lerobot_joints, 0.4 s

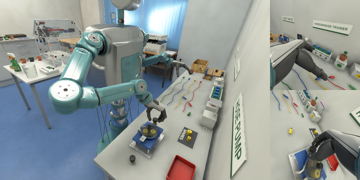R joints 54 58 -76 129 37 -59 45, 393 -163 111, -1 0 -100, 85 53 -1, 33, tips 15 23 125, 24 71 126, 7 70 126. L joints -24 23 20 144 13 -56 79, 395 342 202, 66 -40 -63, -59 -80 -11, 96, tips 15 12 123, 21 -106 124, 4 -106 125. Torso joints 388. Base. Camera 572 -658 575, -46 74 -49, 83 55 4
{"right_j1.pos": 54.0, "right_j2.pos": 57.6, "right_j3.pos": -75.8, "right_j4.pos": 128.6, "right_j5.pos": 36.6, "right_j6.pos": -59.0, "right_j7.pos": 44.8, "right_grip.pos": 35, "right_thumb_x.pos": 15.3, "right_thumb_y.pos": 22.7, "right_thumb_z.pos": 124.5, "right_index_x.pos": 23.6, "right_index_y.pos": 71.4, "right_index_z.pos": 125.7, "right_middle_x.pos": 6.7, "right_middle_y.pos": 70.4, "right_middle_z.pos": 125.7, "left_j1.pos": -24.1, "left_j2.pos": 23.2, "left_j3.pos": 19.7, "left_j4.pos": 143.9, "left_j5.pos": 12.7, "left_j6.pos": -56.5, "left_j7.pos": 79.0, "left_grip.pos": 100, "left_thumb_x.pos": 15.1, "left_thumb_y.pos": 11.9, "left_thumb_z.pos": 123.1, "left_index_x.pos": 21.2, "left_index_y.pos": -105.6, "left_index_z.pos": 124.3, "left_middle_x.pos": 4.1, "left_middle_y.pos": -106.1, "left_middle_z.pos": 125.3, "t1.pos": 388.4, "forward.pos": 0.0, "left.pos": 0.0, "turn_left.pos": 0.0}

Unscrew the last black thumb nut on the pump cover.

{"right_j1.pos": 45.5, "right_j2.pos": 38.8, "right_j3.pos": -69.7, "right_j4.pos": 129.2, "right_j5.pos": 15.1, "right_j6.pos": -105.1, "right_j7.pos": 90.1, "right_grip.pos": 23, "right_thumb_x.pos": 15.3, "right_thumb_y.pos": 27.2, "right_thumb_z.pos": 124.5, "right_index_x.pos": 23.6, "right_index_y.pos": 64.9, "right_index_z.pos": 125.8, "right_middle_x.pos": 6.7, "right_middle_y.pos": 64.0, "right_middle_z.pos": 125.7, "left_j1.pos": -24.1, "left_j2.pos": 23.2, "left_j3.pos": 19.7, "left_j4.pos": 143.9, "left_j5.pos": 12.6, "left_j6.pos": -56.5, "left_j7.pos": 79.0, "left_grip.pos": 100, "left_thumb_x.pos": 15.1, "left_thumb_y.pos": 11.9, "left_thumb_z.pos": 123.1, "left_index_x.pos": 21.2, "left_index_y.pos": -105.6, "left_index_z.pos": 124.3, "left_middle_x.pos": 4.1, "left_middle_y.pos": -106.1, "left_middle_z.pos": 125.3, "t1.pos": 388.5, "forward.pos": 0.0, "left.pos": 0.0, "turn_left.pos": 0.0}
